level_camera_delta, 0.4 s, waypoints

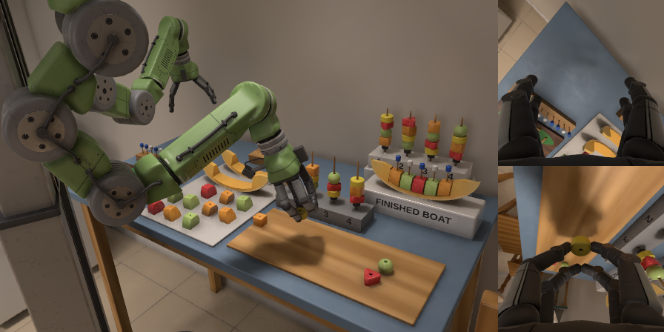R 84 475 774, 38 92 -9, 22 0 98, 24, tips 19 -20 146, 18 20 147, -18 7 142, -18 -7 142. L -228 408 1408, 8 98 19, 99 -10 7, 126, tips 18 74 147, 18 -74 147, -18 -74 147, -18 74 147. Base. Camera 583, -3 43 90, 100 8 0

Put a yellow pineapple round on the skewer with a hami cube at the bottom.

R494456574501448500485t500511497i500483494m500497499r500503499 L500501500500500500500 B500500500
